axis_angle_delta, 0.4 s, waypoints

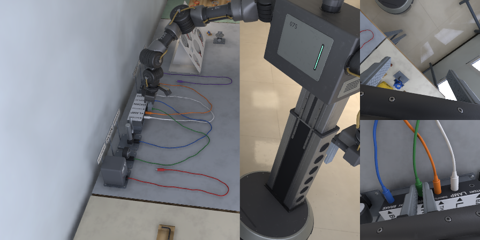R 547 -454 910, 11 -8 -99, 60 80 0, 11. L 414 454 1332, 0 0 -100, 0 100 0, 110. Camera 993 658 1956, -35 -63 -69, -87 48 0

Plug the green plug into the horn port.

right position: 1.5 -1.1 0.0; rotation: -0.57 -0.82 0.01 2.3; gripper: 0.0
left position: 0.3 -0.1 0.0; rotation: 0.40 0.88 0.26 0.1
